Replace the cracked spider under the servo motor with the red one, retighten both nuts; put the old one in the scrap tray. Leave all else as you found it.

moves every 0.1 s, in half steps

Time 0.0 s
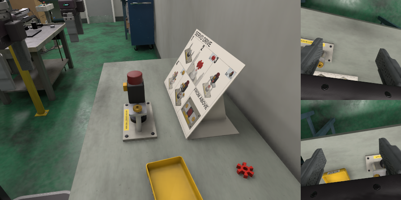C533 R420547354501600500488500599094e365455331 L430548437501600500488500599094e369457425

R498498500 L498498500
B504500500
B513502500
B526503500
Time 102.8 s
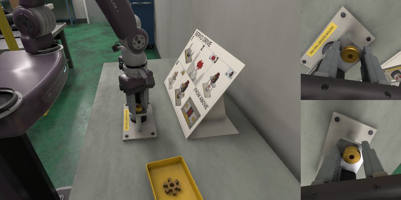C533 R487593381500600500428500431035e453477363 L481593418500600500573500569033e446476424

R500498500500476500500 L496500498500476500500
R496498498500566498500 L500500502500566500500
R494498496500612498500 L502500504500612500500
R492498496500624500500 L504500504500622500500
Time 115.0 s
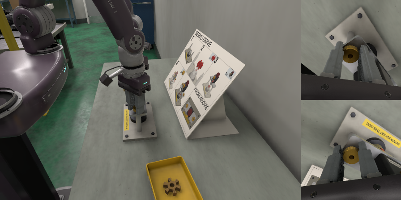C533 R485593381500600499429500570028e452477364 L483594418501600500571500430028e447477424

hold
hold
R502498498500450500514 L498498502500450500514
R504498498500402500510 L496498504500402500510
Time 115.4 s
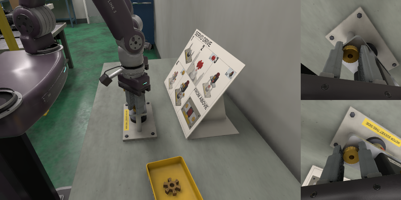C533 R485593381500600500428500569028e452477364 L483594418501600500572500431029e447477424

R504498498502380500500 L492498504500380500500
R504500498502378500500 L492498500500378500500
R504498498500376500500 L492498498500376500500
R504498500500378500500 L492500496500378500500
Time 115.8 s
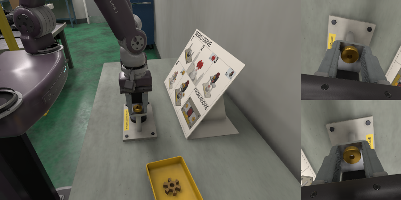C533 R486593380500600500401500490038e453477363 L482594419500600500599500510038e446476425

R502498504500378500500 L492500496500378500500
R502500504500396500462 L492498496500396500462
R498498502500478500500 L496498500500478502500
R496498498500566500500 L500498502500566502500
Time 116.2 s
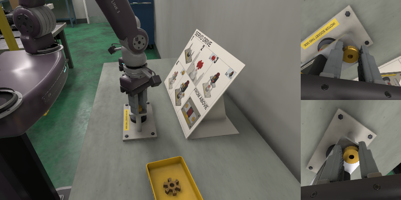C533 R487593381500600500432500427028e453478364 L481594418500600500568500573028e446476424

R494498496500614500500 L502500504500612500500
R492498496500622498500 L504500502500622500500
R492498498498624498500 L504500502500624500500
R492498500498616500500 L504500500500622500500
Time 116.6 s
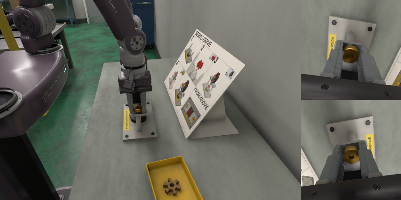C533 R486593380501600500400501502030e452477363 L482594419500600500600500497028e446476425

R494498500500576502500 L504500498498622500500
L504500496500616500500
R498498498500506500500 L502498498500574500500
L500498498500524500508
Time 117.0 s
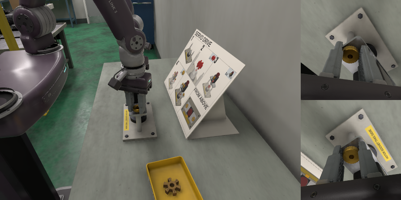C533 R486593380500600500406500534028e452477363 L483594418500600500574500433030e447477424

L496498500500458498500
L494498502500406498500
L492498502500384500500
L492498500500380500500
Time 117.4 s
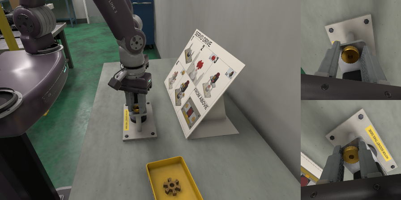C533 R486593380500600500406500534028e452477363 L483594419500600500594500467038e446476425

L492498498502378500500
L494498498502378500500
L494500496500378500500
L494500496500394500462
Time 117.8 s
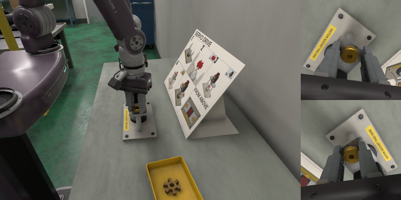C533 R486593380500600500406500534028e452477363 L481594419500600500579500561038e446476424

L496498498500478500500
L500498502500566500500
L502498502500612500500
L504498502500622500500
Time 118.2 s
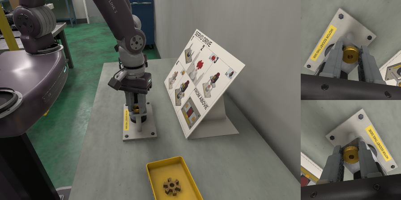C533 R486593380500600500406500534028e452477363 L481594419500600500591500542030e446476424

L504498500500626500500
L504498500500616500500
L502498498500576500500
hold
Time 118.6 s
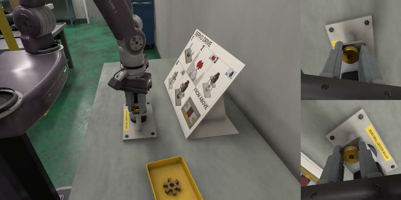C533 R486593380500600500406500534028e452477363 L483594419500600500595500467029e447477424

L498498498500506500500
hold
hold
R498498500500524500500 L500498498500522500500
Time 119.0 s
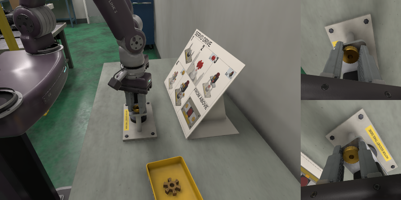C533 R485593380500600500406500535028e452477363 L483594419500600500593500464028e447477424

R496498500500546500500 L500498498500544500500
R496498500500556500500 L500498498500554500500
R496498502500552500500 L500498498500554500500
R498498502500534500500 L500498498500534500500
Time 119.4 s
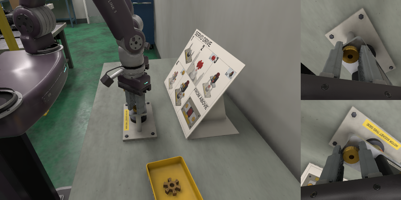C533 R485593381500600500425500566029e452477363 L483594418500600501575500434029e447477424

L500498500500514500500
hold
hold
R498498498500500500514 L498498500500500500514
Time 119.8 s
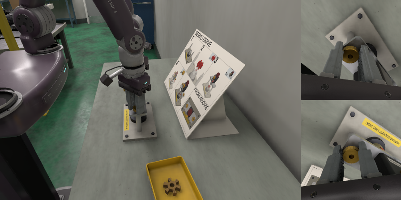C533 R485593381500600500427500568028e452477364 L483594418500600500573500432029e447477424

L498498500500500500513
hold
hold
R498494500 L498494500
R498470500 L498470500
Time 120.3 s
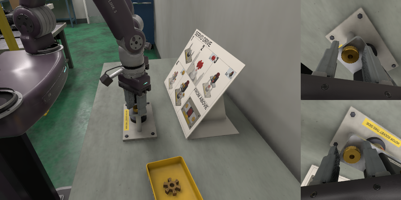C533 R485593381500600500427500568042e452477363 L483594418500600500573500432042e447477424

R496440496 L494440502
R482414474 L474416520
R465402449 L455402543
R449406429 L437406559
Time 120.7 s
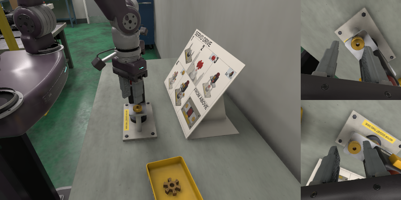C533 R483580377500600500427500568042e441466356 L480581421500600500573500432042e434466428

R445416421498500500528 L431416565500500500528
R455436433 L443436557
R469456452 L459456541
R484478474 L480478522
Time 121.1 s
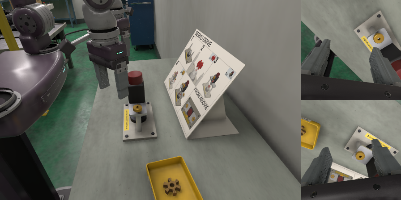C533 R473564363501600501427501568070e425457345 L468564434502600500573498432070e417457433

R494492490 L494492508
R500498498 L500498502
hold
hold
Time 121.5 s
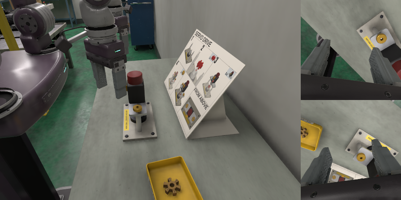C533 R472562361500600500427500568070e424457345 L467563436500600500573500432070e416457433

hold
hold
hold
hold
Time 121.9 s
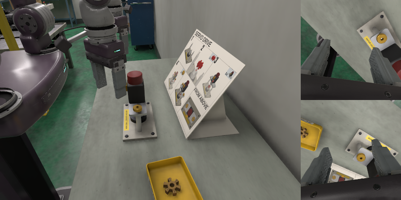C533 R472562361500600500427500568070e424457345 L466563436500600500573500432070e416457433

hold
hold
hold
hold
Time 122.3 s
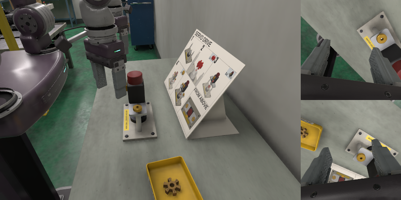C533 R472562361500600500427500568070e424457345 L466563436500600500573500432070e416457433

hold
hold
hold
hold
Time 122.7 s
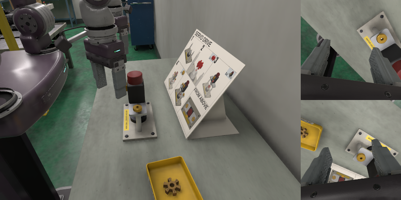C533 R472562361500600500427500568070e424457345 L466563436500600500573500432070e416457433

done
